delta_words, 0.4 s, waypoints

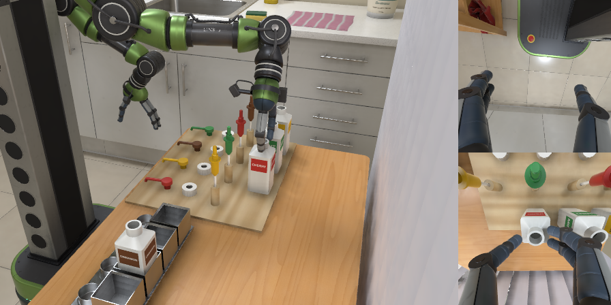R 86 487 895, 0 100 0, 23 0 97, 40, tips 0 -29 146, 12 28 146, -12 28 146. L -321 698 1411, 0 100 0, -95 0 32, 126, tips 0 75 145, 12 -74 147, -12 -74 147. Base. Camera 1394, 1 50 86, 100 -1 0

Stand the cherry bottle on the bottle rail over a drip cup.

R down 6 tipaway 0 close 10t500509500i500492500m500492500 L tipaway 0 B500500500
